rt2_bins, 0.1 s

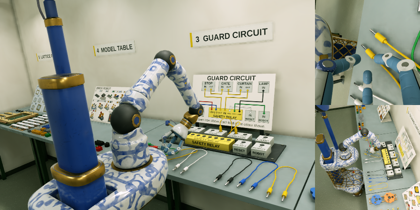R 362 78 798, -67 34 -66, 59 -30 -75, 29, tips 0 -23 146, 19 11 146, -20 12 146. Base. Camera -553 -697 1322, 73 64 -24, 63 -77 -12

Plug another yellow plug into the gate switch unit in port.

0 127 128 127 129 129 128 201 128 128 128 128 128 128 128 128 128 128 128 128
